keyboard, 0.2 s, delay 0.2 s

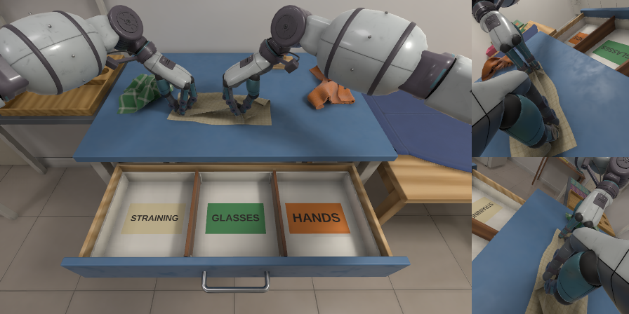R 14 435 552, 1 100 1, -99 0 11, 0, tips 20 52 151, 30 67 154, 6 63 152. L -172 459 584, 0 100 0, -99 0 11, 0, tips 20 -44 154, 30 -62 155, 6 -63 155. Base. Head 0 50. Camera 599, 0 77 64, 100 0 0

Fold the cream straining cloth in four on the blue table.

L> z21 thumb 0 13 0 index 0 -12 -1 middle 0 -11 -1
